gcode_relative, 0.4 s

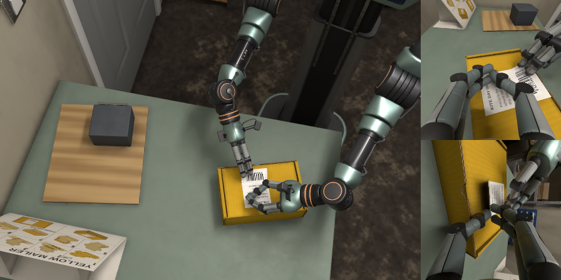R 510 -85 98, 58 62 -53, 46 28 84, 0, tips 0 -8 146, 12 6 147, -12 7 147. L 577 -33 106, 24 -82 -51, -96 -28 0, 0, tips 0 5 145, 12 -4 146, -12 -3 146. Base. Camera 994 21 1278, -40 -18 -90, -44 90 1

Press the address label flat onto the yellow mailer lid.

T2 G91 G1 X3.1 Y-5.8 Z-15.6 A-0.5 B-0.1 C0.1 S0.0
